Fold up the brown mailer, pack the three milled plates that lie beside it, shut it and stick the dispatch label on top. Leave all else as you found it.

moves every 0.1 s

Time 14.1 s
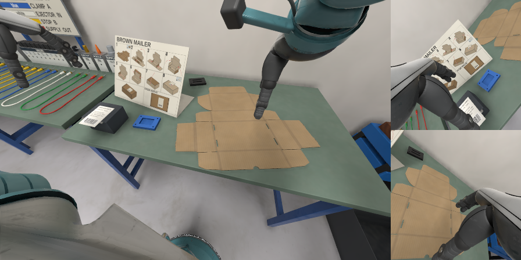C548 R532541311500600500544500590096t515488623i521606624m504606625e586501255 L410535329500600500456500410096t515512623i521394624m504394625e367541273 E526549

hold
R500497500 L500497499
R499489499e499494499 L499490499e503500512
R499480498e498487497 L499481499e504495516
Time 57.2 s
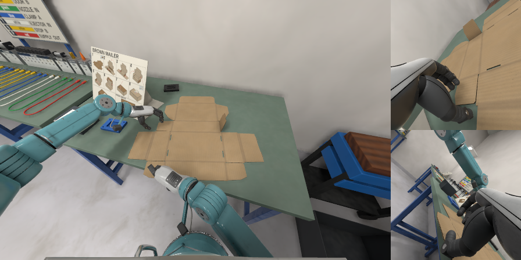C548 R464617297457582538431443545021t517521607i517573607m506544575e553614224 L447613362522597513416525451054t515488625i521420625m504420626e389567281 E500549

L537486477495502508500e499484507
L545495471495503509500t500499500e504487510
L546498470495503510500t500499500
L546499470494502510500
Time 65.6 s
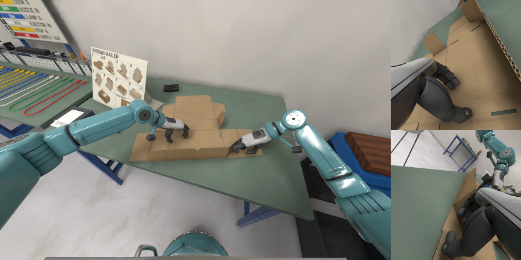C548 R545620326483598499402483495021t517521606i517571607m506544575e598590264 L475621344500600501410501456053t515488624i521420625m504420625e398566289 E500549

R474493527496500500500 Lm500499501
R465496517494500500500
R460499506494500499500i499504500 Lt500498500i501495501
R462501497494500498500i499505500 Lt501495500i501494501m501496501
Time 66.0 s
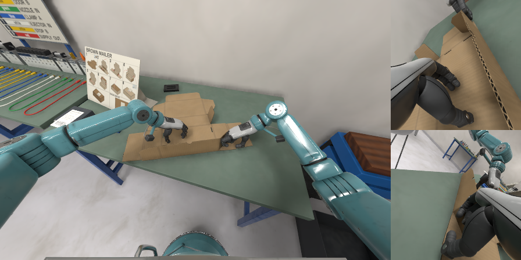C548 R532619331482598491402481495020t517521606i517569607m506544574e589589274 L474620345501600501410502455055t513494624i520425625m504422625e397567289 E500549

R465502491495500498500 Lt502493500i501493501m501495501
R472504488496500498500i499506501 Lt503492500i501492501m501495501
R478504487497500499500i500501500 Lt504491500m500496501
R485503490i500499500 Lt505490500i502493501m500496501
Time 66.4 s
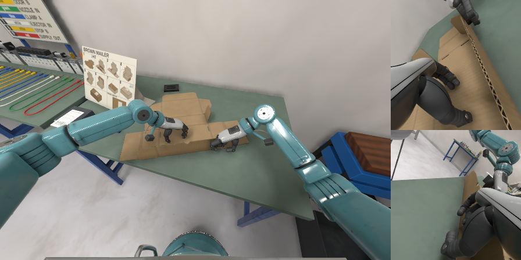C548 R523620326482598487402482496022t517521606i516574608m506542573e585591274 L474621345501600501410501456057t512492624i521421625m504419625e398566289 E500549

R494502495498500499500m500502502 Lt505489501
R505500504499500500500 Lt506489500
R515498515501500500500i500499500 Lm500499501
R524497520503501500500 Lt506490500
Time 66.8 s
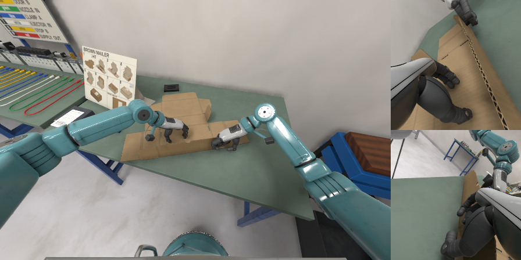C548 R526620328483598488402482496022t517521606i517573608m506544575e585591275 L474621344501600501410501456055t515487624i522416626m504417626e398566289 E500549

R530497517505501500500 Lt505491500i500499500m499501501
R534499510505501500500
R535501502505501500500 Li500501499m500503500
R536502501505501499500 Li500502499
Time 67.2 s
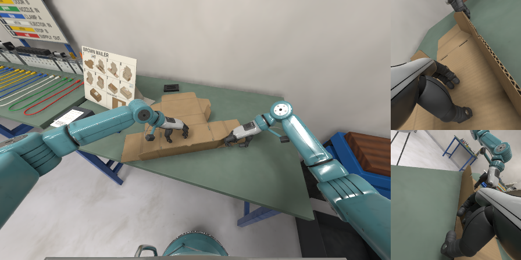C548 R540619331483598496402483496022t517521606i517572608m506544575e591588273 L474621344500600501410501456055t515486624i522417625m504417626e398566289 E500549

R537501507504501498500m500499499 Li499503500m500503500
R538501514502501497500 Lm500504500
R539500518501501497500
R538500522501500497500 Lt504493500i500501500m501505500
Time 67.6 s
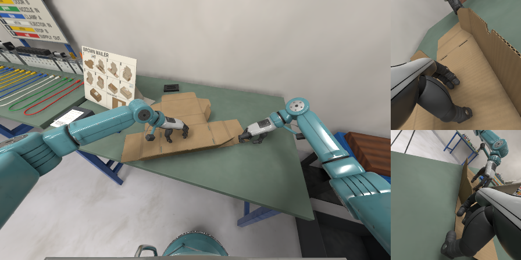C548 R557619337486599499401486496022t517521606i517572608m506543574e597584273 L474621344500600501410501456054t515486624i521419626m504417625e398566289 E500549

R538500526501500496500 Lm501505500
R529500521 Li500502500m501505500
R514500511500500498500
hold
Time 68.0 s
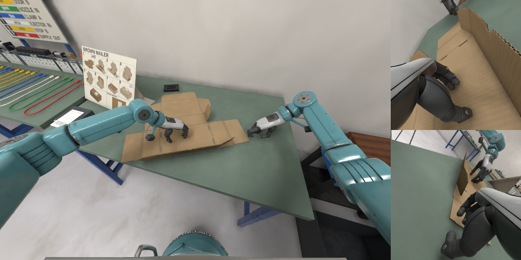C548 R566619344489599500401489496022t517521606i517572608m506543574e596578279 L474621344500600501410500456052t515486624i521419626m505420625e398566289 E500549

Lm500503500
hold
R500498501 Lm500502500
R500482501 L502511495499501500500t504494500i500503499
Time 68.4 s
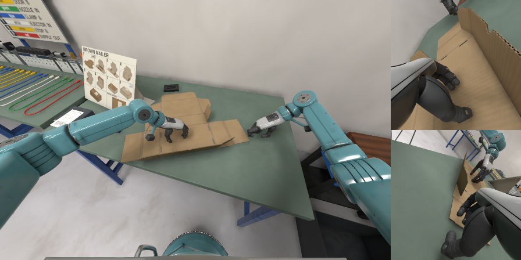C548 R566618344489599500401489496022t517521606i517572608m506543574e596578279 L474621344500600501410500456052t515486624i521419626m504421625e398566289 E500549

R499465500 L505511493499502500500m499501500
R497460492 L509511490499504499500
R493465483500501501500 L513511488499505499500t506493500i500499500m500499500e504503501
R488480472500501502500 L515511487499506499500t508492500m500498500
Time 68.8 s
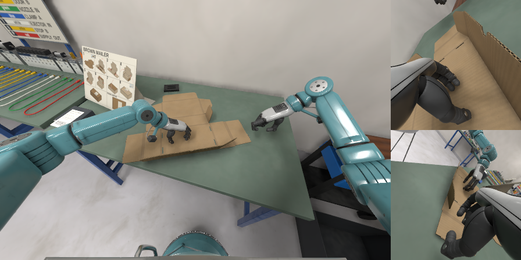C548 R564602339489599501401489497022t517521606i517572608m506543574e600576278 L478621342499600501408500462051t512488624i521421625m504423625e399566290 E500549

R484493463499501502500 L516510486499506499500i500498501m501497501
R482500458499501503500 L515510486499506499500t509492500m500497501
R481501456499501503500 L515510486499507499500m500497501
R481502456499501503500 L514511487499506499500m500497500
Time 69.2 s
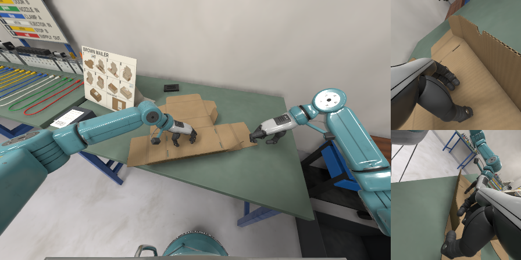C548 R556601321486599501401486499022t517521606i517572608m506543574e606582264 L484621338500600501404500471051t517486625i521420625m504421625e402566291 E500549

R481501457499501503500 L512511489499505499500i501499500m500497500
R481501457499501503500 L507511491m501497500
R483501460499501503500 Lt504493499
R489501475
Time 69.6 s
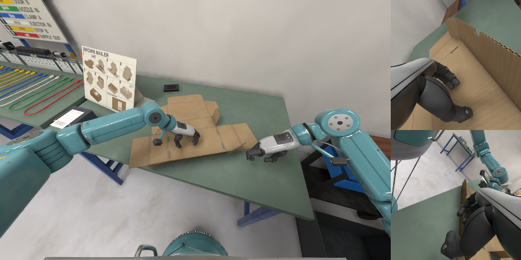C548 R549601303483599501401483500022t517521606i517572608m506543574e611585251 L486621336500600501403500474052t516486624i521420625m505418625e404567292 E500549

Lt504493499
R500501500
Lt503494500m500500501
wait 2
Lt502495500m500500501
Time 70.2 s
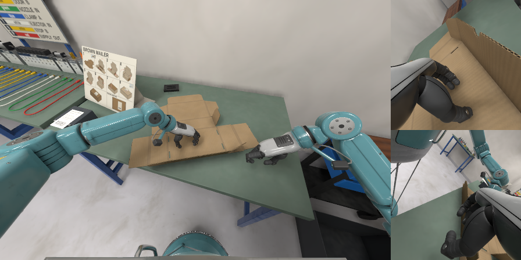C548 R548601303483598500402483500022t517521606i517572608m506543574e611585249 L486621336501600501404501474052t516486624i521420625m504419625e403567292 E500549

L501510496499501500500 B500499501
Lt502495501 B501497504
L501510496499501500500m500500501 B502495506
L501511496499502500500 B502493508
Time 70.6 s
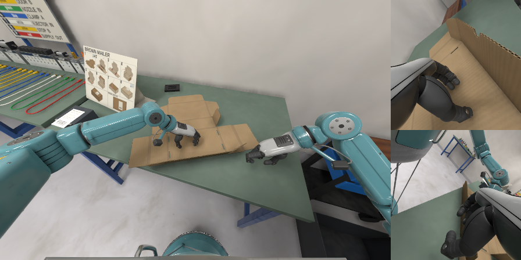C548 R548601303483598500402483500022t517521606i517572608m506543574e611585248 L487621335500600501403500475052t516487625i521419625m504420626e403567292 E500549

L500511496499503500500t502495500 B502491511
L500511495499503500500t501495500i500501500m500499500 B502489513
L499511495499503499500 B503488514
L499511495499503499500 B503487515
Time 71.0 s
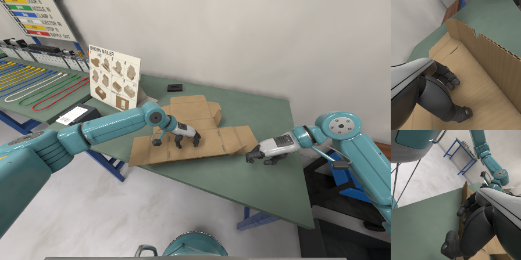C548 R548601303483598500402483500022t517521606i517572608m506543574e611585248 L487621335500600501402500479052t515486625i521420625m504419625e404567292 E500549

L499511496499503500500 B503486516
L500511495499504500500 B504485517
L499511495499504499500 B504485518
L499511495499504499500t502496499 B504486517
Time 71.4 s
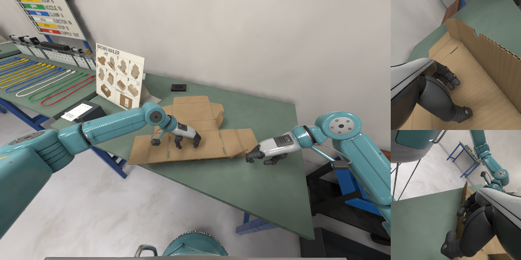C548 R548601303483598500402483500022t517521606i517572608m506543574e611585248 L487621333500600500401500485052t515486625i521420625m504419625e404567292 E500549

L499511495499503499500m501500500 B503486516
L499511496499503499500i499500500 B503486516
L499510496499503500500i499499500 B503487515
L499510496499503500500 B503489514
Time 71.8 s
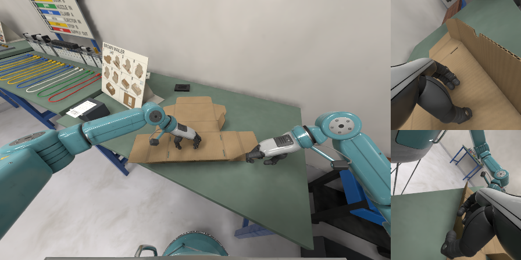C548 R548601303483598500402483500022t517521606i517572608m506543574e611585248 L487621333501600500401501489052t515487624i521420625m504420625e404567292 E500549

L499510496499503500500 B502490512
B502492510
L499510497499501500500t502496501 B502494507
L498510497499501500500 B501496505
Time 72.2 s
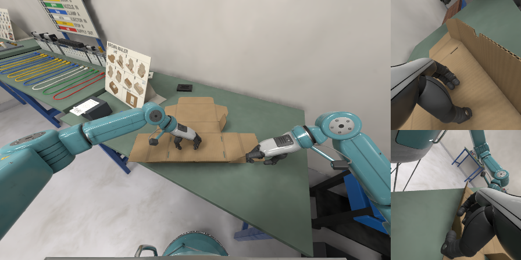C548 R548601303483598500402483500022t517521606i517572608m506543574e611585249 L487621332501600500400501492052t515486624i521420625m505419625e404567292 E500549

Lm500500501
hold
Lt502497500m499501500
Lt502498500m499501500
hold
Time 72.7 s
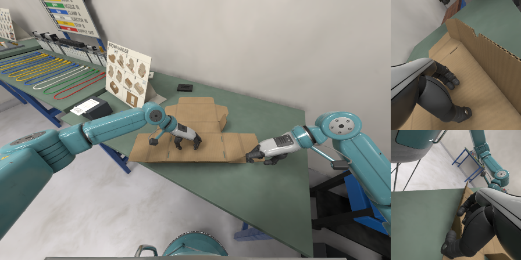C548 R548601303483598500402483500022t517521606i517572608m506543574e611585249 L487621332500600500400500492051t515485624i521419625m504419625e404567292 E500549

Li501501500
hold
Lt503499500
Lt503499501
Lm500501501
Lt503499501m500501501
L500500501500500500500t503502500i500497500m500499500
L500494502500499500500t503509500i500492500m500492500
L502489504500497499500t501516500i500487500m500484500
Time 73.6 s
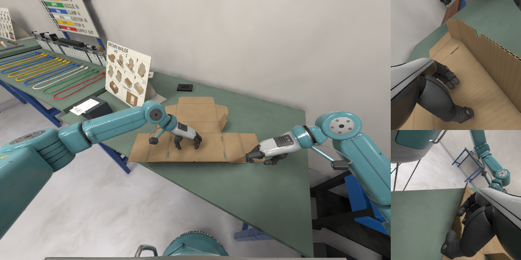C548 R548601302483598500402483500022t517521606i517572608m506543574e611585248 L487619332500600500400500491061t517491625i521414625m504415626e405567292 E500549

L506491508500491499500t498518500i500485500m500483500
R500503499 L510497514500485500500i500489500
R498516493 L512501518500482500500
R496530488 L512502517500483500500
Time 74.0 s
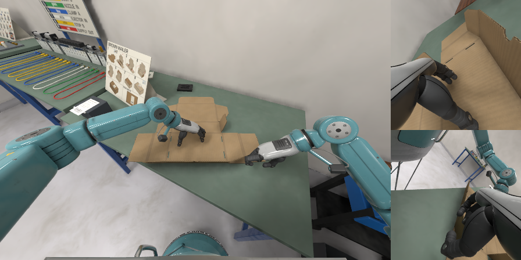C548 R548606300483598500402483500022t517521606i517572608m506543574e611586247 L491618338500600500404500471090t515506625i522401625m504401626e407566294 E500549

R497539491 L508507511500488500500
R498541500 L503513505500494500500
R498533515 L500516502
R497521527 L500515501501500500500
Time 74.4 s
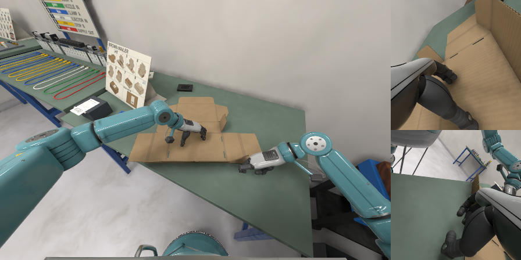C548 R547621303482598500402482500022t517521606i517572608m506543574e608591243 L493621341501600500407501463090t515507625i522401625m505402625e410568294 E500549

R498509535 L499515500
R499501537 Lt500498500
R495496537499500500500 Lm499496501
R488493535 Lt500496500
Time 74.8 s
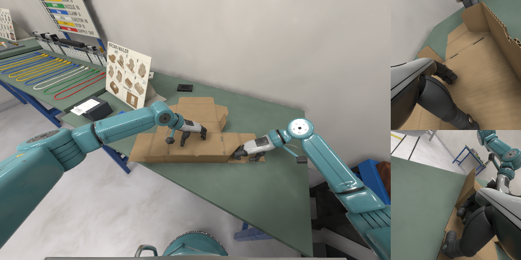C548 R545621318482598499402482500021t517521606i517571608m506543574e602592256 L493621341502600502407502463092t515509624i522401625m505404624e410568294 E500549

R479493531497500500500 Lt500495500m499495501
R471495523495500499500 Lm499494502
R466498512494500499500i500502500 Lt500494501
R465500502494499500500 Lt499494501m498494502
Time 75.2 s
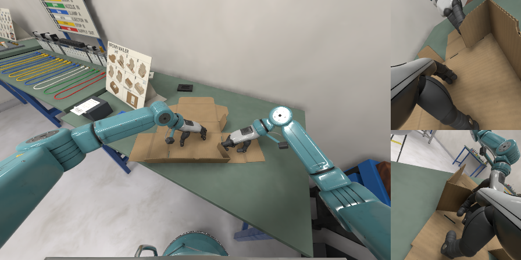C548 R533619325483598492401483500022t517521606i517572608m506543574e592591269 L493621341502600502407502463091t516508623i522401625m505403625e410568294 E500549

R469502494495499500500i500501500 Lt499493502m498493502
R474504490496499500500
R481504488497500500500
R487504489 Lt499492502m497492501
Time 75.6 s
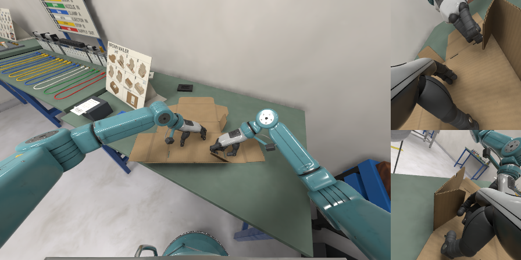C548 R523620321483598486401483500022t517521606i517573608m506543574e587594271 L493621341502600502407503463091t515508624i522401625m505403626e410568294 E500549

R494503494
R500501500 Lm497491500
R510499511501500500500 Lt499492501
R521497520502500500500
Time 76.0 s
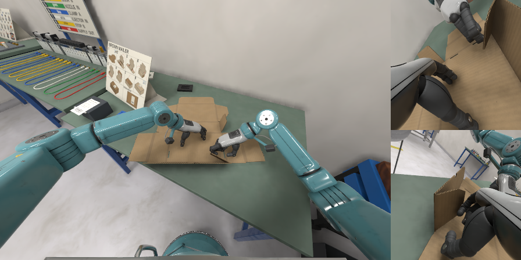C548 R523620321483598487401483500022t517521606i517573608m506543574e587594270 L493621341502600502407502463090t515507624i522401625m504402625e410568294 E500549

R529497519504501500500 Lt499492501m498491500
R533498512505501500500
R535500504505501500500 Lm497490500
R536502500505501500500 Lt500491502
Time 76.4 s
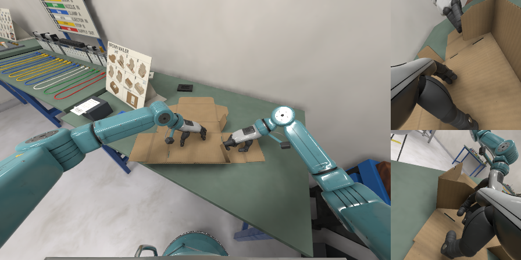C548 R538619326483598495402483501022t517521606i517573608m506543574e593591269 L493621341502600501407502463091t515507624i522401625m504401625e410568294 E500549

R537503503504500499500
R538502510503500498500
R539501516502500497500
R540501519501500496500 Lm498492501
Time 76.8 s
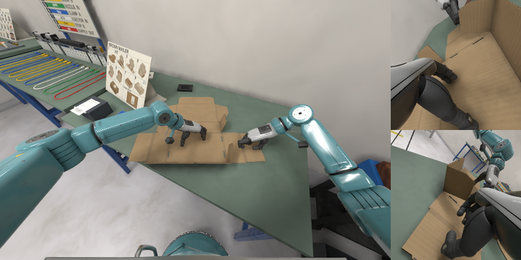C548 R555619330486599500401486500022t517521606i517573608m506543574e600588266 L493621341501600501407502463091t515507624i522401625m503399625e410568294 E500549

R539501522501500496500 Lt499490502
R536500524500500497500 Lt499490501m499493501
R523500517500500498500
hold
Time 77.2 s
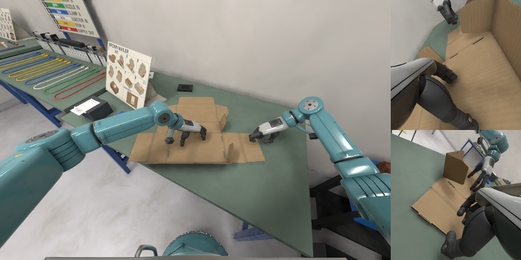C548 R567619337489599500401489500022t517521606i517573608m506543574e601582272 L493621341502600502407502463091t515506624i522401625m504399625e410568294 E500549

R501502502
Lm499494500
Lt499490502
hold
Lm499495501
R501502502
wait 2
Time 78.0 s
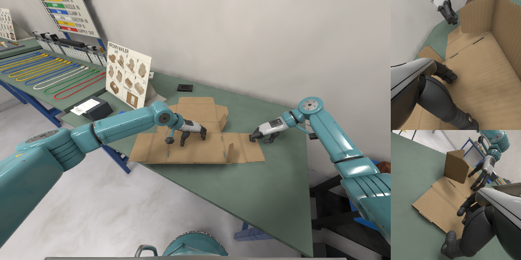C548 R567619337489599500401489500022t517521606i517573608m506543574e601582272 L493621341502600502407502463091t515506624i522401625m504400625e410568294 E500549

Lt499489502m499495501
hold
Lm499496501
R500505502
R499511502
R498515502
R497517502
